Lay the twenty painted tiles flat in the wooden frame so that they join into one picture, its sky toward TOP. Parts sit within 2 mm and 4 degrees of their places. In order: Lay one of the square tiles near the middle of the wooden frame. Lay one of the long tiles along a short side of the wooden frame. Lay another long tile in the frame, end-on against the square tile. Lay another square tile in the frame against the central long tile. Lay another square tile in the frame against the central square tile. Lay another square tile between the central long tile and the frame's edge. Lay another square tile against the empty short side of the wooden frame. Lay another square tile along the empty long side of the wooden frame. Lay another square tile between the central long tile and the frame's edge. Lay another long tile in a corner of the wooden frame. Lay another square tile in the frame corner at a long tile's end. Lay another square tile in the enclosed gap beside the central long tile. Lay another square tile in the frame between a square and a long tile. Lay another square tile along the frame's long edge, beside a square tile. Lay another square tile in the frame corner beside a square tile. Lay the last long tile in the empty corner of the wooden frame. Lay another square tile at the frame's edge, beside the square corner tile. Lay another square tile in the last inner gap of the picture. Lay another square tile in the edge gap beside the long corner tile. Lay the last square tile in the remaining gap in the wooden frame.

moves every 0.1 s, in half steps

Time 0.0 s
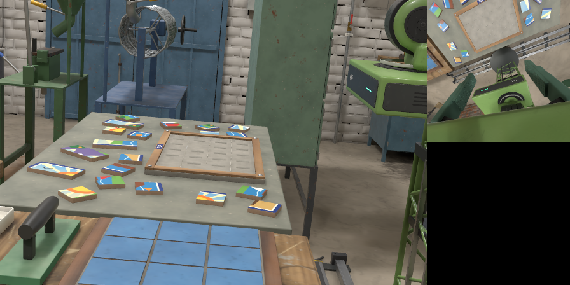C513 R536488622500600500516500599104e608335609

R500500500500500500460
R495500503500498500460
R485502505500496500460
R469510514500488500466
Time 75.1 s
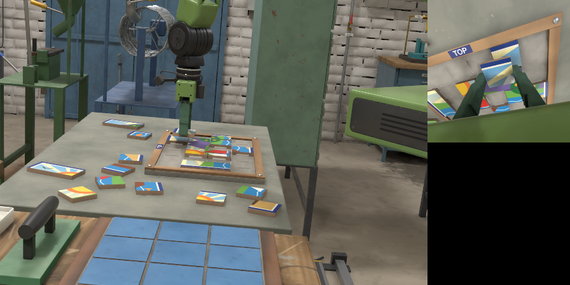C513 R485593636500600500506500600054e512420610

R472510456
R487508477498498501500
R496504491
hold
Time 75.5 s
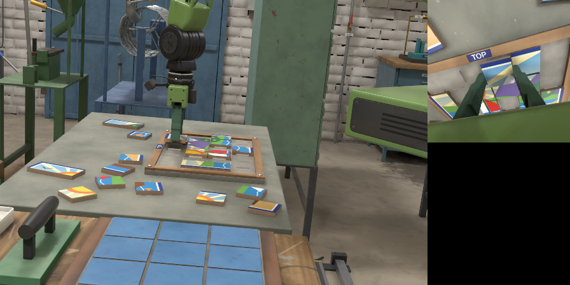C513 R481595630500600500504500600054e507421606

hold
hold
R502506499
R502512499500498500500
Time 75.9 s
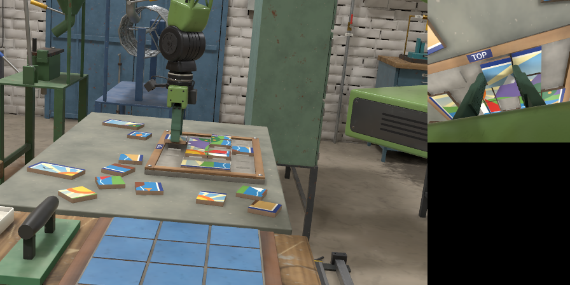C513 R481595629500600500504500600054e507421606

R500514500
R501514502
R500510500
R500506500
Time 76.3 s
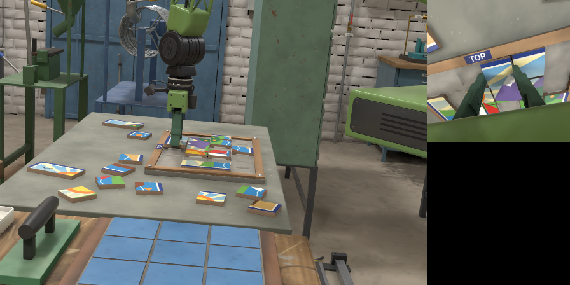C513 R481598629500600500503500600054e506424607

R500502500
hold
hold
hold
R500500500500500500510
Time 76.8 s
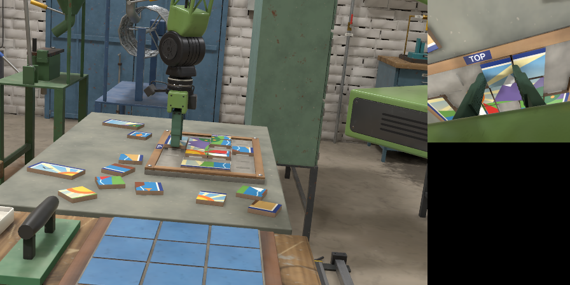C513 R481598629500600500503500600054e506424608

R500500500500500500506
hold
hold
R500500500
R500496500
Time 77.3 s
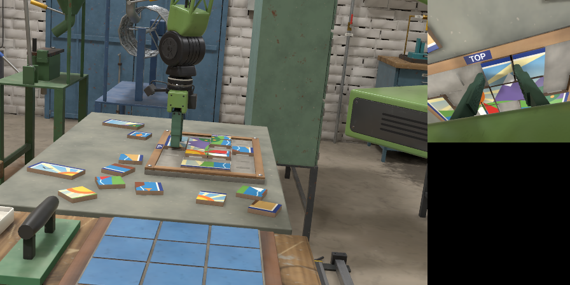C513 R481598629500600500503500600060e506424607

R498490501
R496482506
R490478516500502500500
R474480539500506500500
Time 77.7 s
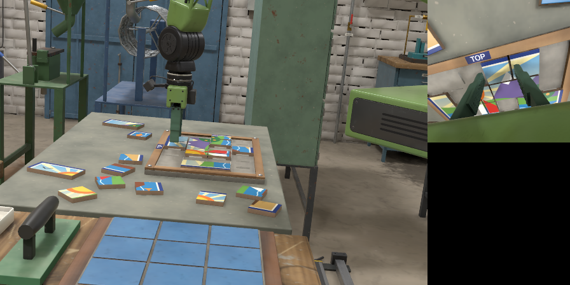C513 R480595631500600500504500600060e507422607

R457484564500508500500
R444492588500508500500
R435498601500510500500
R429502607500512500500
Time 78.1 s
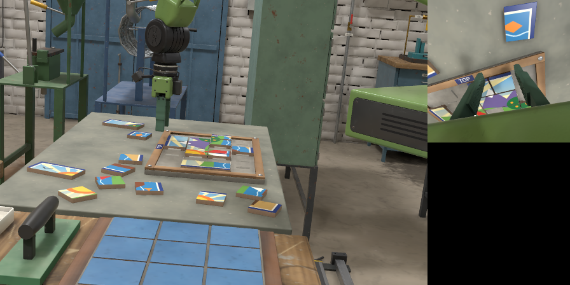C513 R468592648500600500511500599060e508427612

R428502609501512502500
R429500608503512501500
R429502608502512499500
R429508607501510502500
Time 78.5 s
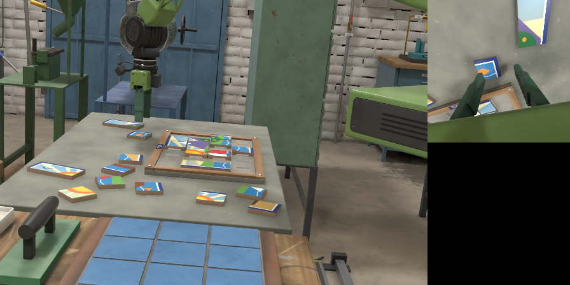C513 R453592672501600500520500598060e506441619

R433514602501510502500
R443516586503510501500
R455518568503508501500
R472518544
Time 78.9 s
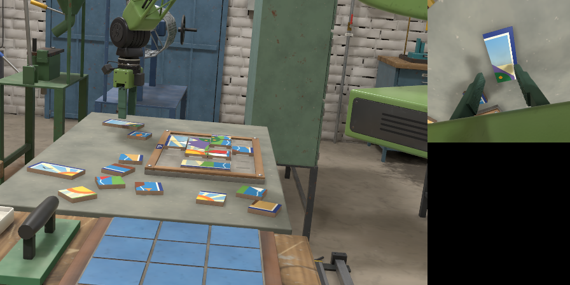C513 R440595690501600500526500596060e503460626

R486516522501502502500
R493508508
hold
hold
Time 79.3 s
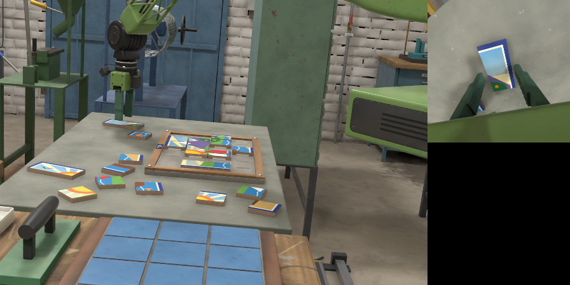C513 R438598693500600500527500596060e503465627

hold
R500508500500500500508
R500516500
R500518500
